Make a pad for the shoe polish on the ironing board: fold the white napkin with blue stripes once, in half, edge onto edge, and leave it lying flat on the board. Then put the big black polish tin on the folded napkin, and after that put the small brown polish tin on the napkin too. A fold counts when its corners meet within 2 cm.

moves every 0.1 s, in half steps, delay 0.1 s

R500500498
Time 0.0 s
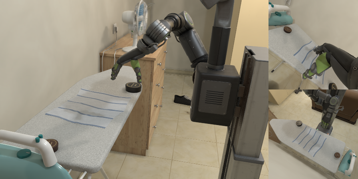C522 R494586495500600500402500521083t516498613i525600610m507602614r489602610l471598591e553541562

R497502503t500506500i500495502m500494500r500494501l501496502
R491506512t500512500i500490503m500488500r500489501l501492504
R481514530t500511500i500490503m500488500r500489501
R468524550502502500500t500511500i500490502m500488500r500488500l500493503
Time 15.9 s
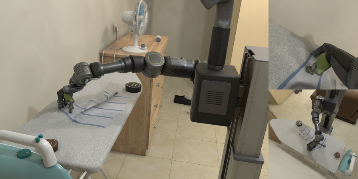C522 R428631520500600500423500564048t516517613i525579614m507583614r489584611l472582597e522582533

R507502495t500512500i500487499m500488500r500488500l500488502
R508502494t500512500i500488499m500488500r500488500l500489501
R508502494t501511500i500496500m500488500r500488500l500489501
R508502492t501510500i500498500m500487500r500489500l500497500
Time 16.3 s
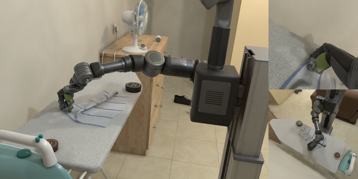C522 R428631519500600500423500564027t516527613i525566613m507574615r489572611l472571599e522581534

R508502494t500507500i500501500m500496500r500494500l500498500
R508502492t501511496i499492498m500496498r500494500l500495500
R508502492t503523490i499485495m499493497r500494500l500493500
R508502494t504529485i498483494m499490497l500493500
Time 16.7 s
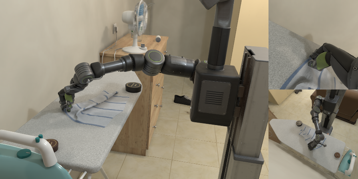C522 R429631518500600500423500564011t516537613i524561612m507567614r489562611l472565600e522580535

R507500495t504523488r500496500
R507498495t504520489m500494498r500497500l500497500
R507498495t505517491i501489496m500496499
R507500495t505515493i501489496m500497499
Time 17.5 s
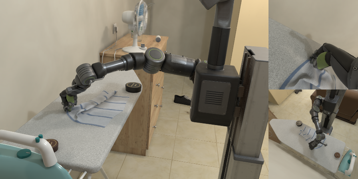C522 R431631517500600500423500564000t515545609i524556611m506560613r489556612l472556599e522578537

Rt502502501i499497499m500500501
Ri499496499m500498501r500498499l500498500
Rt502501501i499497499r500497499l500497499
Rt502501501
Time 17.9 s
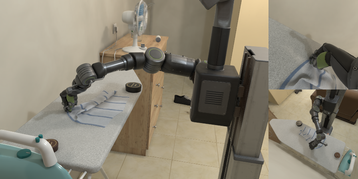C522 R432631516500600500423500564000t515543611i525555611m506559613r489553611l472556599e522578537

Ri500498499
Rt502505499i500496499m500498500
Rt502510496i499494498m500498499
R502498498m500497499
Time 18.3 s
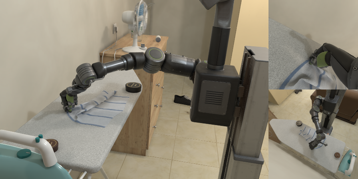C522 R432631516500600500423500564000t515543613i525555611m506558614r489551611l472553598e522578537

R500496498t502510497
R504490499i499494498
R509484496
R515470495
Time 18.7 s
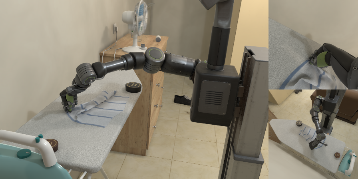C522 R432630516501600500423501564000t515543613i525554611m506557614r489551611l472553598e522577537

R522460493m500497499
R522462493
R516472493t502510496
R509484496
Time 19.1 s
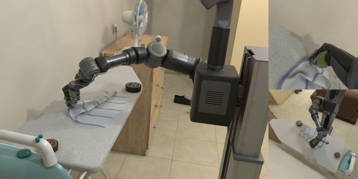C522 R435624515500600500423500564000t515543613i525554611m506557614r489551611l472553598e524572540

hold
hold
Ri499494498
R502498498
R508496492500496500500
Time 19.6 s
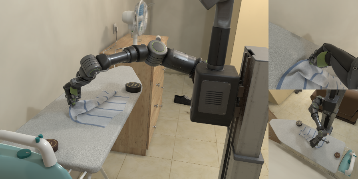C522 R436622515500600500423500564000t515543612i525554611m506557614r489551611l472553598e524571540

R518490484500492500500t502511497i498494498
R533484471502486502500
R547480457502480502500
R555488447502476500500i498493497
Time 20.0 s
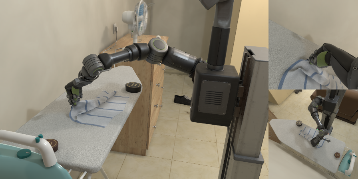C522 R440621511500600500420500559000t515543613i525554611m506557614r489551611l472553598e525568543

R555500447504474501500
R550518452504474501500
R544528459502476500500
R539536464502478500500
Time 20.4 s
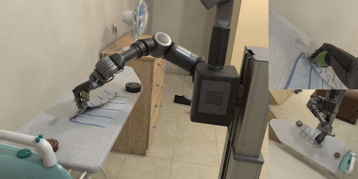C522 R450621501498600503410497544000t515544613i525555611m506558614r489551611l472553598e528562546

R534540467502480500500
R526534475500484500500
R520526482500488500500
R510512492
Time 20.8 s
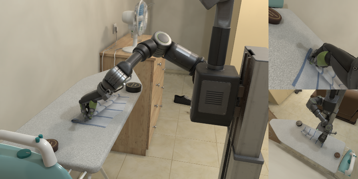C522 R457628494498600503405497530000t515544613i525555611m506558614r489551611l472553598e528562547

R505504497500498500500
hold
hold
hold
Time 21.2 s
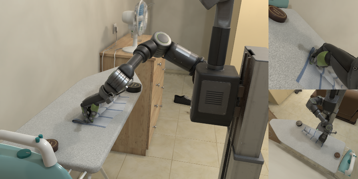C522 R459630493497600503404497528000t515544613i525555611m506558614r489551611l472553598e528562548

Rr500499500l501498500
Rt502505498i499497499m500500499r500504501l500502501
Rt502496500i500505502m500505500r500509501l500510502
Rt501489501i500511503m500509500r500514500l500514502
R500498498t501488501i500512502
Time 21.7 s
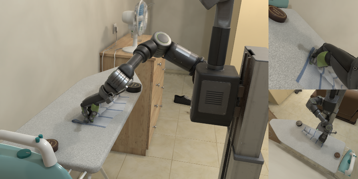C522 R459630493497600503404497528000t516543612i525558612m506560614r489556612l471558599e528562548

Rl501508500
Rt500496500r500505500
Rt500499500i500503500m500501500
hold
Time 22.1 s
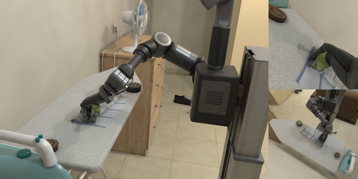C522 R458630493497600503404497528016t516533613i525564613m506567614r489567611l472568599e528562547

hold
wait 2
R502496500
R500490500
R498480502
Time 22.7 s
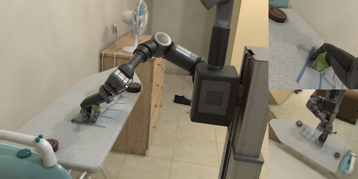C522 R458630493497600503404497528017t516533613i524564613m506567614r489568611l472569599e528562548

R491468504
R482460508500502498500
R466468513498504491500
R455482516495508485500
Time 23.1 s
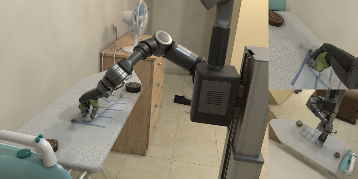C522 R456624494498600503404497528017t516533613i524564613m506567614r489568611l472569599e529561548

R461494518495508487500
R475498511498504491500
R489498504
hold
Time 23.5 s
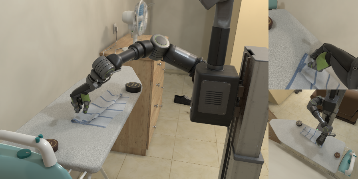C522 R448622498507600500406507533016t516533613i524564613m506567614r489568611l472569599e527565545

R502498500
hold
Rt500503500i501497499m500497500r500496500l500499500
Rt500506500i501496499m500495500r500494500l500497500
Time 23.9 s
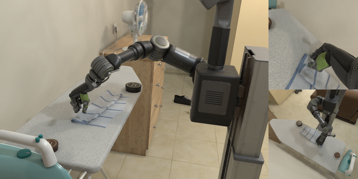C522 R448622498508600500406507532016t516533613i524564613m506567614r489568611l472569599e526566545

Rm500495500r500494500
Rt500506500m500495500r500495500
Rt501504499i500501501m500499500l500495500
Rt501509497i500499500m500498499l500495500
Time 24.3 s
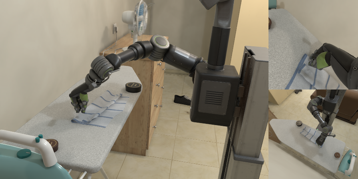C522 R448622498507600500406507532005t516538614i525556611m506562614r489561612l472566599e526566545

Rt500501500i500503501m500498500
R499502504
R496506509
R493514511
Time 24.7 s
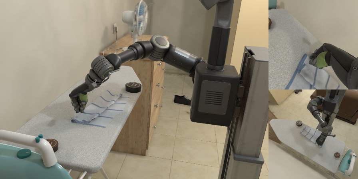C522 R448622498507600500406507532001t516542613i525559612m506560614r489560612l472562599e526566545

R496524507
R500530502
R502530500
R502524498
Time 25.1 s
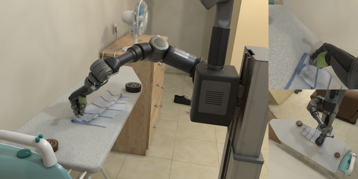C522 R447627500508600500406507532002t516541613i525559612m506559614r489560612l472561599e526568546

R502518498
R502510498
hold
hold
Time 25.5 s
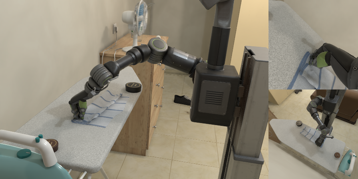C522 R447631500507600500406507532002t516541613i525559612m506559614r489560612l472561599e525569546

R509502496500500502500t500494500i500506501m500507500r500506500l500506500
R516502493501500504500t500489500i500511502m500512500r500509500l501508500
R520502494503500507500t500487500i500513502m500518499r500513500l500511500
R518500494m500517499
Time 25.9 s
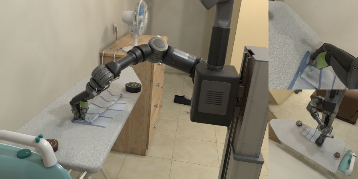C522 R448631499506600501406505532011t516536613i525563613m506564614r489564612l473564599e525568546

R511500496m500514500l499507499
Rt500497500
hold
Rt500498500m500501501
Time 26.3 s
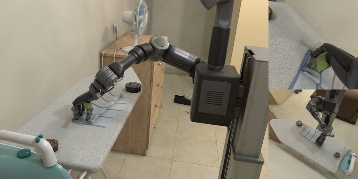C522 R450631499504600502405503533032t516528613i525573614m506580613r489574612l472572599e526567547

Rt501505499i500499500m500503501r500499500l500502500
Rt501512497i500495500m500499501
R502500498t502515496i500494499m500498500
R507500497t500504499i499500500m500501501r500503500l500504499
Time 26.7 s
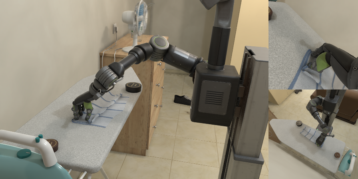C522 R450631499504600502405503533024t517534612i525571614m506580614r489573612l472573599e526567547

R513500495500500502500t499486502i500512500m500505500r500510500l500507499
R520500492t499474503i500518500m500508501r500513500l500511497
R520502492t499477502i500514499m500506500r500512500
Rm500504500
